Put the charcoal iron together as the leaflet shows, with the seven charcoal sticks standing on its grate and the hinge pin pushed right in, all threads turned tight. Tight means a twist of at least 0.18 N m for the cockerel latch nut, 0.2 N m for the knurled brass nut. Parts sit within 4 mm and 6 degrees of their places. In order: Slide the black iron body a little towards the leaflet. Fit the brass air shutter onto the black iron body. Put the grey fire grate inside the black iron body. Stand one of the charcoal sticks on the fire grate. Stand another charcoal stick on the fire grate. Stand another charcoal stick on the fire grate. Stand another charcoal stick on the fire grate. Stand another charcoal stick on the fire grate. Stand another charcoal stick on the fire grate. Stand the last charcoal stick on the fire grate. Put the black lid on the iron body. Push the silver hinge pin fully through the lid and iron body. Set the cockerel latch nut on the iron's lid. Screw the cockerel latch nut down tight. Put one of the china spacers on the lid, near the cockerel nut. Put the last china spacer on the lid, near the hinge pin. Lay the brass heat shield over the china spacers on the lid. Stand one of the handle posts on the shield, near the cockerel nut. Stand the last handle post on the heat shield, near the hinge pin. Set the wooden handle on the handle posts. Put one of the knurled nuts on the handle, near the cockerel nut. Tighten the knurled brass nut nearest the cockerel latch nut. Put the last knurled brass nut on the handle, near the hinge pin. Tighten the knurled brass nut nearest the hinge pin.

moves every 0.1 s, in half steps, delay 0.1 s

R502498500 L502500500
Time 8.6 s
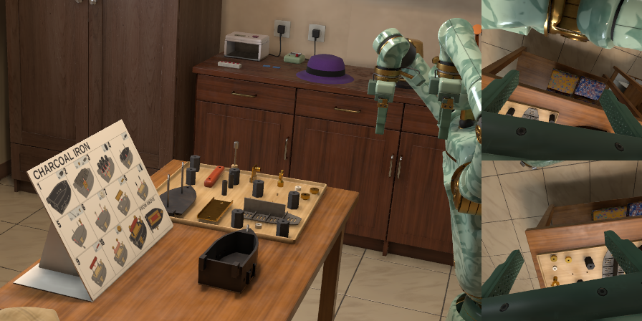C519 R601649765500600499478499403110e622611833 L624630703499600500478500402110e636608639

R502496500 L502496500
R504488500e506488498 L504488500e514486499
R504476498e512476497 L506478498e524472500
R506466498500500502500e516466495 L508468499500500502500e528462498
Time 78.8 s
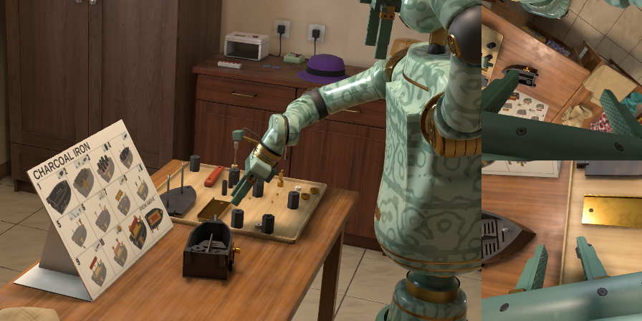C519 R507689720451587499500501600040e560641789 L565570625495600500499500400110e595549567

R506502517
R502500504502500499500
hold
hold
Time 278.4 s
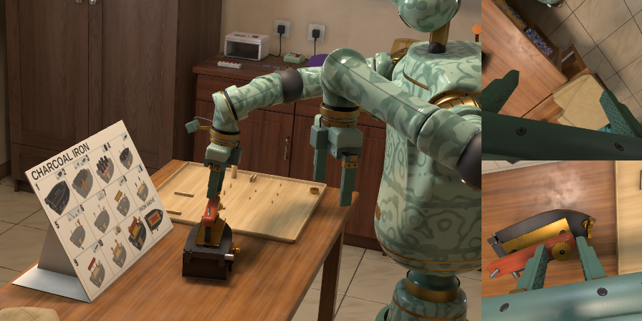C519 R494672686491600503516498599039e534620748 L547628591500600500528500404110e599593544

R503500501499406489500
R503500501500408496500
R502498499502420499500
R500498500501436502500
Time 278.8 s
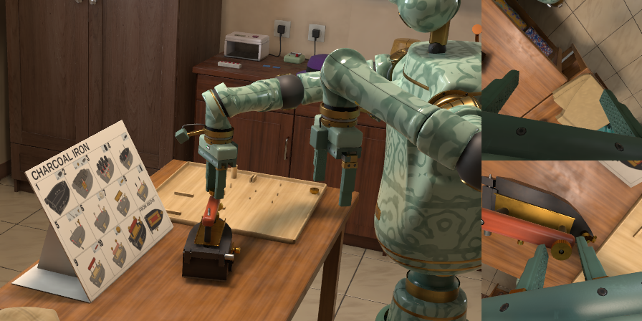C519 R495672686500600500449500586039e535623747 L547628591500600500528500404110e599593544

R500500500501454502500
R501500502501470502473
R501500502500486500500
hold
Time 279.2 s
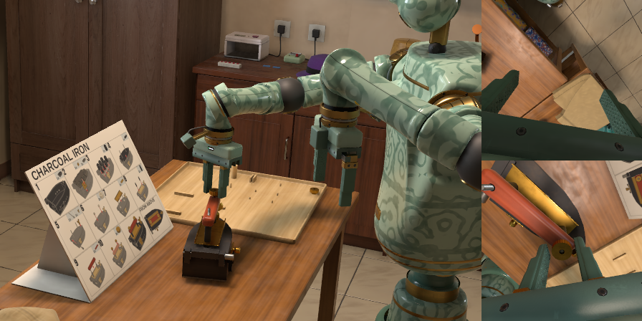C519 R495672686500600500421500562025e536625746 L547629591500600500528500404110e599593544

hold
hold
hold
R500498500500532500500
R500498500500566500500
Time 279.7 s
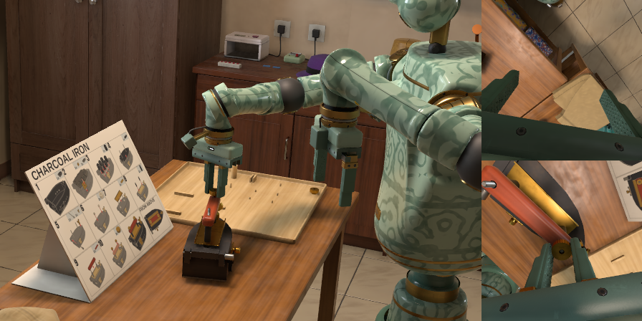C519 R495672686500600500422500562024e536625746 L547629591500600500528500404110e599593544

R500500500499590498500
R500500500499604498500
R500500500497610499500
R500500500497610499500
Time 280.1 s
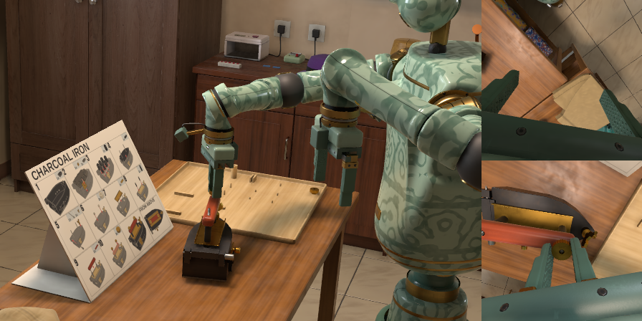C519 R495672686500600501480499598024e535622747 L547628591500600500528500404110e599593544

R500500500497610499500
R500500500497610499500
R502500499497610499500
R502500499497610499500
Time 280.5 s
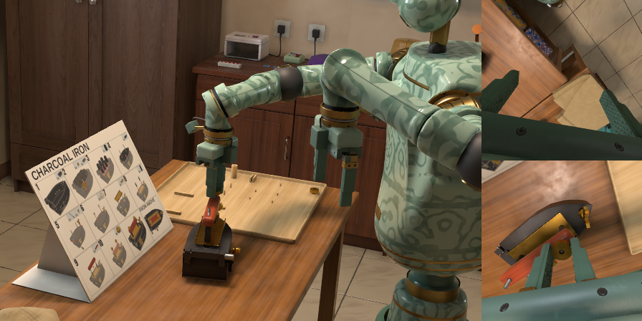C519 R495672686500600501558499582024e534618748 L547629591500600500528500404110e599593544

R502500499497610499500
R502500499497610499500
R502500499499610498500
R502500499499610498500
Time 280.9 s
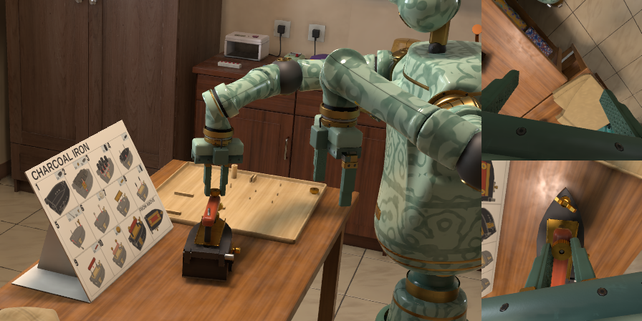C519 R495672686500600500599500513024e533613748 L547629591500600500528500404110e599593544

R502500499497610499500
R502500499497610499500
R502500499498610496500
R502500499498610496500
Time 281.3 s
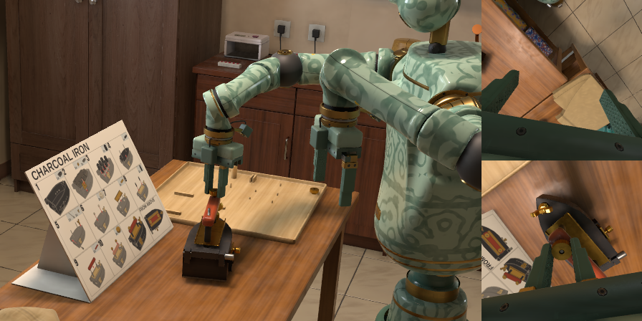C519 R495673686499600500578501437024e533609748 L547629591500600500528500404110e599593544

R502500499497610499500
R502500499497608499500e498472496
R502500499497596499500
R502500499497580499500
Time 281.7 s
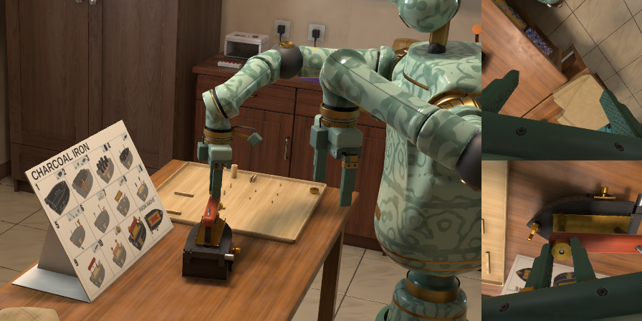C519 R495673686500600501509501400024e533603747 L547629591500600500528500404110e599593544

R502498499497548499500
R502498499497512499513
R502498499497470499500
R500498500498436501500
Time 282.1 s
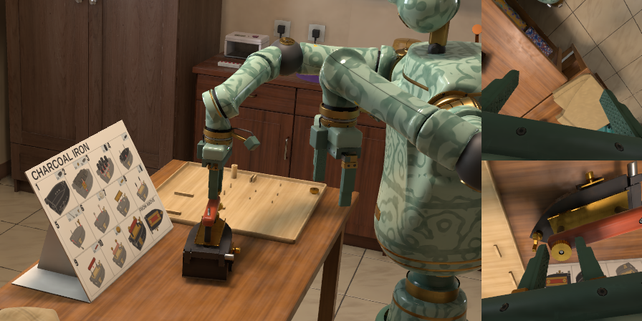C519 R495673686500600501483501401037e533601746 L547629591500600500528500404110e599594544

R498500501499410503500
R500500500501396502500
R501500502503390501500
R500498500501388502500
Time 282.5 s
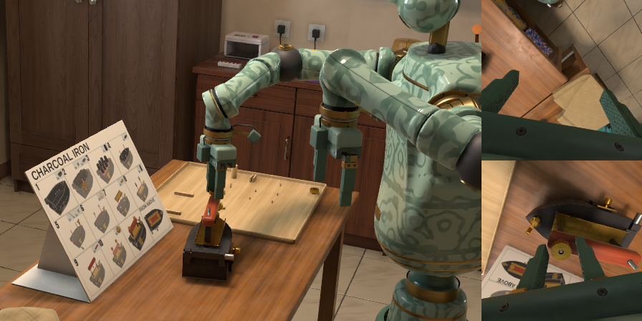C519 R495673686500600500549500413037e533605748 L547628591500600500528500404110e599594544

R500500500501388502500
R501500502501388502500
R501500502501390502500
R500498500501390502500
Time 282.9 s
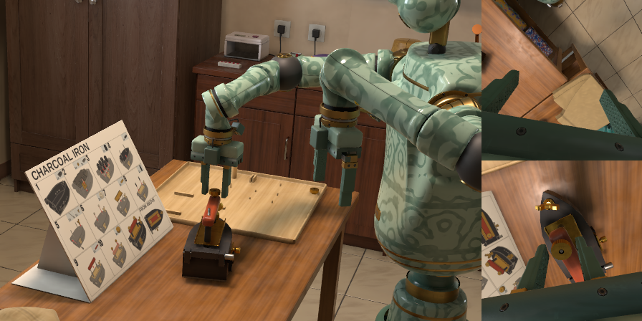C519 R495672686500600500598500478037e533611748 L547629591500600500528500404110e599594544

R500500500503390501500
R500500500501388502500
R503500501501388502500
R503500501501388502500
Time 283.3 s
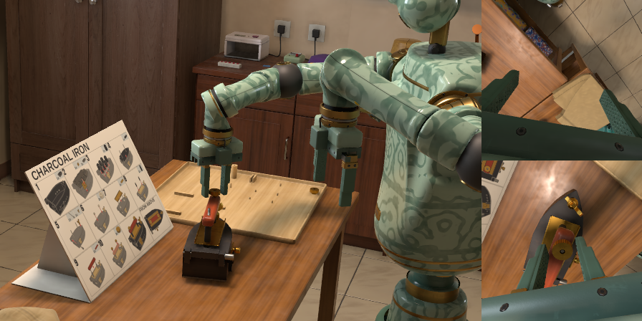C519 R494673686501600500582500557037e534616748 L547629591500600500528500404110e599594544

R500498500501390502500
R500500500501390502500
R502500499501390502500
R502500499501390502500
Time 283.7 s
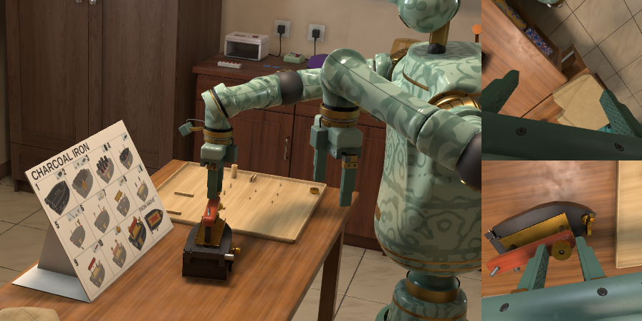C519 R495673686500600500514500599037e534621747 L547629591500600500528500404110e599594544

R500498500501390502500
R501500502501390502500
R501500502501402502500
R500500500501420502500
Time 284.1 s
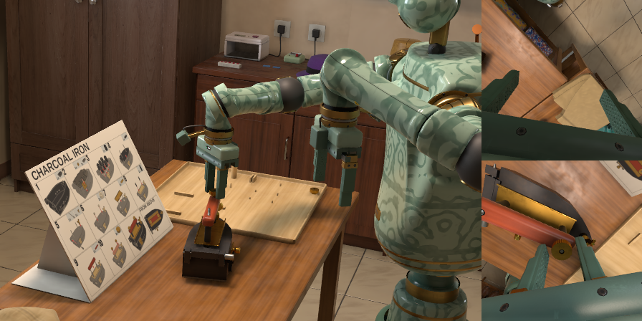C519 R495673686500600500438500579037e535625746 L547629591500600500528500404110e599594544

R500498500500454500500
R502500499500484500500
hold
R501500502500500500474
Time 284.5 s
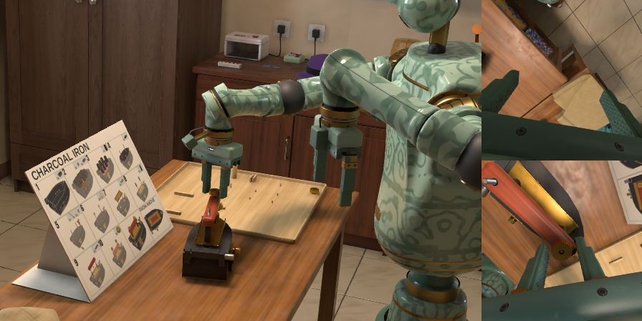C519 R495673686500600500418500558037e536627746 L547629591500600500528500404110e599594544

R501498502
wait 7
R502496499
hold
hold
R503496501500532500500
